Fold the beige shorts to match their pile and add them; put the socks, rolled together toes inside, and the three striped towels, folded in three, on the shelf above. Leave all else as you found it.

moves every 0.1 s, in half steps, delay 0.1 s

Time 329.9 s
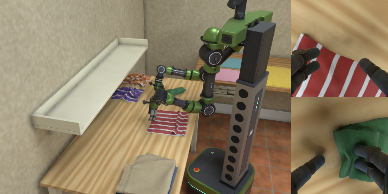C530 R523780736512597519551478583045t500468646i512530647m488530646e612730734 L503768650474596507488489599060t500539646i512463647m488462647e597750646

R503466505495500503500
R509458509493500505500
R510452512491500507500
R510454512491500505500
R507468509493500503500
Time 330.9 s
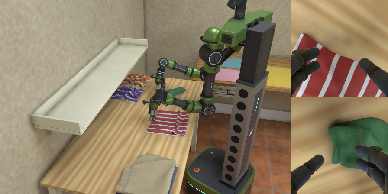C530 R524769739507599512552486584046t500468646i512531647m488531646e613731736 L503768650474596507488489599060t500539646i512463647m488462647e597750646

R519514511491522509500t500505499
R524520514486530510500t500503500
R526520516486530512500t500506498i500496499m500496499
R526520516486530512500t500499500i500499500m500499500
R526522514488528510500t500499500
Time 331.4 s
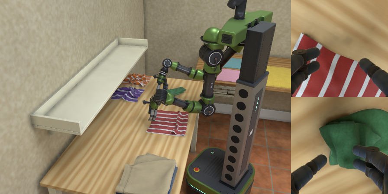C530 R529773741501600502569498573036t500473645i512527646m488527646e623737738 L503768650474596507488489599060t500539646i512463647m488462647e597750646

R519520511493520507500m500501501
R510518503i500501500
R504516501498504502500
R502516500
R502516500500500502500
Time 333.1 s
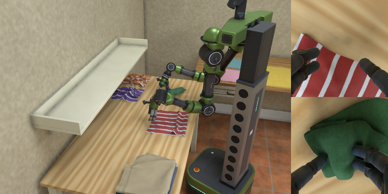C530 R531781743497600498575503567028t500478644i512523645m488522645e629740738 L503768650474596507488489599060t500539646i512463647m488462647e597750646

R507498505t500522491i500482494m500482494
R507498505t500515494i500486496m500486496
R507498505t500510497i500489498m500489498
R507500505t500511496i500489497m500488497
R507500505t500512495i500489496m500487496
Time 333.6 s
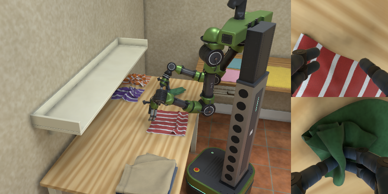C530 R532781744497600498575503567004t500491640i512511643m488512644e630741738 L503768650474596507488489599060t500539646i512463647m488462647e597750646

R507500505t500514494i500488496m500487495
R507498505m500487495
R507498505t500515494m500486495
R507498505t500515493i500487494
R507500505m500485494
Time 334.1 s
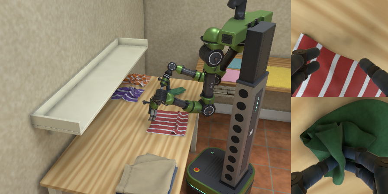C530 R533781745497600498574503567003t500491641i512511644m488511645e631741739 L503768650474596507488489599060t500539646i512463647m488462647e597750646

Rt500516492i500486494
hold
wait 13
R504486501493500509500
R504474501483500518500
R504472499478500525500
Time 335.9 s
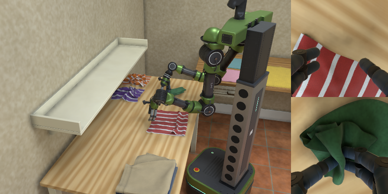C530 R534781745496600497574505567003t500491641i512510644m488511645e632742739 L503768650474596507488489599060t500539646i512463647m488462647e597750646

R504476499476500527500
R502482498475500529500
R500482500475500529500
R500484498475500529500
R500484498473500528500t500517492m500485494
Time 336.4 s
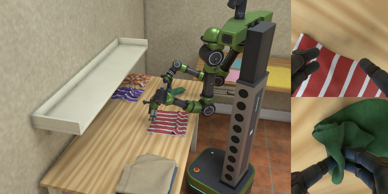C530 R533775745474594478570534563003t500490642i512510644m488511645e641745740 L503768650474596507488489599060t500539646i512463647m488462647e597750646

R502488498473500528500
R504492503473500528500
R504494503475500529500i500486494m500485493
R504496503475500529500t500518491
R504496503475500531500
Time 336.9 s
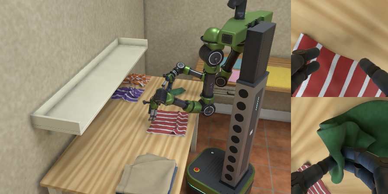C530 R533773744455580460560560553003t500490642i512510644m488510645e647747740 L503768650474596507488489599060t500539646i512463647m488462647e597750646

R504496501473500530500
R506496501473500528500
R504496501475500529500
R504496503475500529500
R504496501476500527500
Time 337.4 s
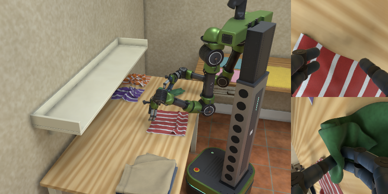C530 R533772744441561447546579541003t500490643i512510644m488510645e650747740 L503768650474596507488489599060t500539646i512463647m488462647e597750646

R502498500483500520500
R502498500
hold
Rm500485494
hold
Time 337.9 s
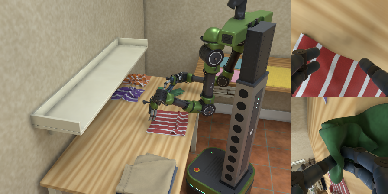C530 R533771744434547441535588531003t500490643i512509644m488510645e650747740 L503768650474596507488489599060t500539646i512463647m488462647e597750646

R504498501
R511500508498500502500i500486494
R520500515495502503500
R525502520495500505500
R527500520495500505500t500519490
R525502522495500505500
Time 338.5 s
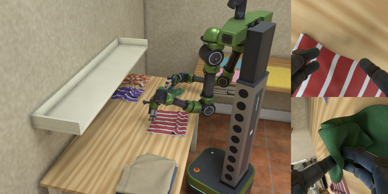C530 R536771748433544440533590529003t500490643i512509644m488509645e652747741 L503768650474596507488489599060t500539646i512463647m488462647e597750646

R523502520495500505500
R516500515
hold
R504498501
hold
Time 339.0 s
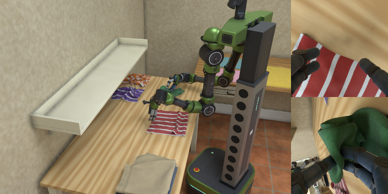C530 R539772750432541439531591527003t500490643i512509644m488509645e653748741 L503768650474596507488489599060t500539646i512463647m488462647e597750646

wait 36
R509500505
R517500511
R520500515500500502500
R520498515
R520500515502500498500
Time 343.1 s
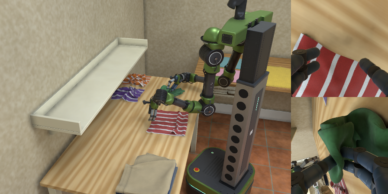C530 R542772752432541439530591527003t500490643i512509644m488509645e653748741 L503768650474596507488489599060t500539646i512463647m488462647e597750646

R518504513505500495500
R516506513507500493500
R517506511507500491500
R516508513507500491500
R516506513507500493500
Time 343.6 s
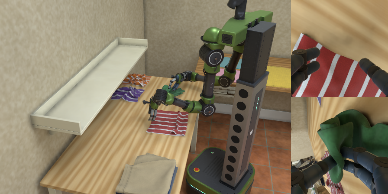C530 R546773756434547442535588531003t500490643i512509644m488510645e655748741 L503768651474596507488489599060t500539646i512463647m488462647e597750646

R511504508505500495500
hold
hold
hold
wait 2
R500504498505500495500
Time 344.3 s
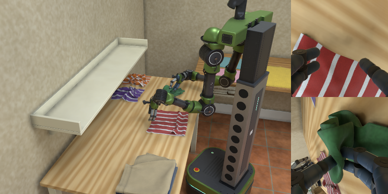C530 R547774757435550443538587533003t500490643i512509644m488510645e656748740 L503768651474596507488489599060t500539646i512463647m488462647e597750646

R496510497510500489500
R495514495514500486500
R495516495515500484500
R497514495515500482500
R497512495515500482500
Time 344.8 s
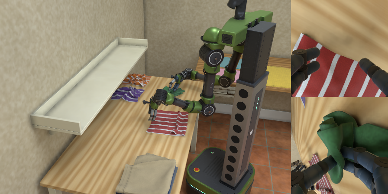C530 R546777756441562448546579541003t500490643i512509644m488510645e655748740 L503768651474596507488489599060t500539646i512463647m488462647e597750646

R497512493515500484500m500484493
R497510493517500484500
R495506493519500481500
R493502493519500479500
R493498493520500477500
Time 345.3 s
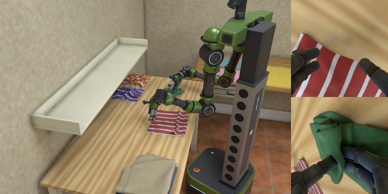C530 R544780755451576457557565550003t500490643i512510645m488510645e654748740 L503768651474596507488489599060t500539646i512463647m488462647e597750646

R493498493522500477500m500484493
R497498495522500475500t500512494i500490496m500489495
R500498498522500477500t500500499i500501500m500500499
R504498501519500479500t500490503i500508502m500508501
R506498503515500482500t500490503i500508502m500508501
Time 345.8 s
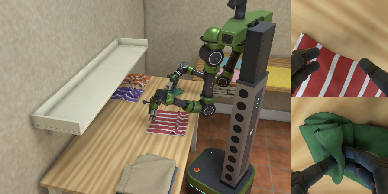C530 R544780754465588469566547559005t500489643i512511645m488511646e650747740 L503768650474596507488489599060t500539646i512463647m488462647e597750646

R508498503513500484500t500486503i500512501m500512501
R507496505512500488500i500506500m500506500
R507496505512500490500t500491500i500507500m500506500
R505498505509500491500t500497500i500504500
R506498503507500491500t500497499i500506500m500505500
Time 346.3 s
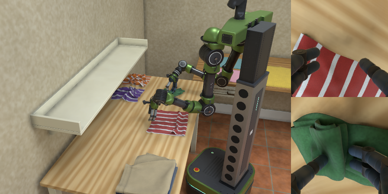C530 R545780756475595479571532563034t500473646i512524647m488524646e648747740 L503768650474596507488489599060t500539646i512463647m488462647e597750646

R508498503505500491500t500498500i500505500m500505500
R508498503505500493500t500496500i500505500m500506500
R507498505505500493500i500504500
R507498505507500495500t500495500i500505500m500505500
R507496505505500495500
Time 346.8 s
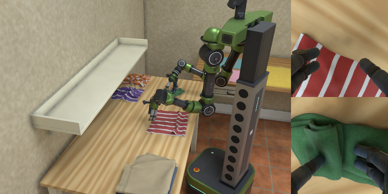C530 R546780756481597482572526564044t500469646i512530647m488530647e646746741 L503768650474596507488489599060t500539646i512463647m488462647e597750646

R506486503t500496500i500503500m500503500
R502472500502500498500t500501500i500499500m500499500
R493462493507500491500t500505499i500496499m500496499
R484456483515500484500t500503500i500498500m500498500
R477454478519500479500t500504500i500497500m500497500
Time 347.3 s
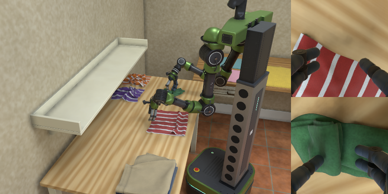C530 R546774756487598488574518565044t500469645i512530646m488530646e642745741 L503768651474596507488489599060t500539646i512463647m488462647e597750646

R474456474522500477500t500503501i500497501m500497501
R470466471520500477500t500503500i500498500m500498500
R465478466519500479500t500511497i500492498m500492498
R461486462519500479500t500503499i500498499m500498499
R461488462517500480500t500507498i500494499m500494499
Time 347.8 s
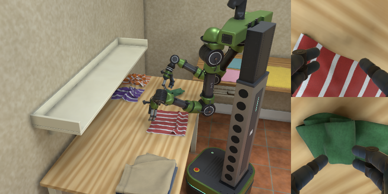C530 R539768751503600502575496566032t500476644i512525646m488525646e631741740 L503768650474596507488489599060t500539646i512463647m488462647e597750646

R474490474512500488500t500496501i500502501m500502501
R488494488i500502501
Rt500495502
R502498500500500500500
hold
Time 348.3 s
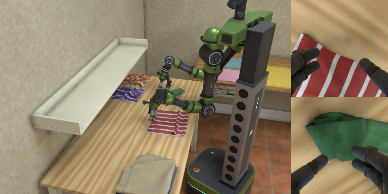C530 R535767747510599509574486566036t500473646i512526646m488526646e623737738 L503768650474596507488489599060t500539646i512463647m488462647e597750646

hold
R507502505500502502500t500496499i500504500m500504500
R514506512498504502500t500489499i500511500m500511500
R518508517497506504500t500490500
R520508517497506504500
R518508517497506504500
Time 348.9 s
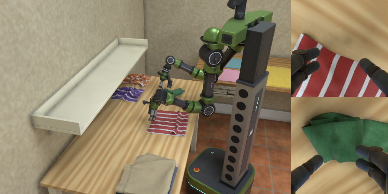C530 R537768748509599508576488564054t500464645i512535646m488535646e626739739 L503768650474596507488489599060t500539646i512463647m488462647e597750646

R518510517497506504500
R518510517497506504500
R518510517497506504500t500496500i500504500m500504500
R512514514497506504500i500505500
R507520507t500496500i500504500
